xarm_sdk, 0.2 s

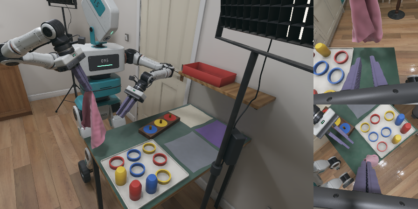R 492 -217 381, 13 35 -93, 68 -72 -17, 2. L 475 -55 184, 13 -73 -67, -98 -18 0, 24. Base. Camera 1251 -425 723, -69 55 -48, 59 80 8
right.set_servo_cartesian([491.8, -217.5, 381.5, -169.5, -19.3, 39.9])
right.set_gripper_position(11)
left.set_servo_cartesian([474.7, -54.7, 183.9, -180.0, -48.0, -79.6])
left.set_gripper_position(157)
base.move(0.0, 0.0, 0.0)

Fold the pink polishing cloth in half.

right.set_servo_cartesian([492.0, -217.2, 381.4, -172.7, -20.1, 47.9])
right.set_gripper_position(0)
left.set_servo_cartesian([474.9, -55.0, 183.7, -180.1, -47.9, -79.4])
base.move(-0.1, 0.0, 0.0)
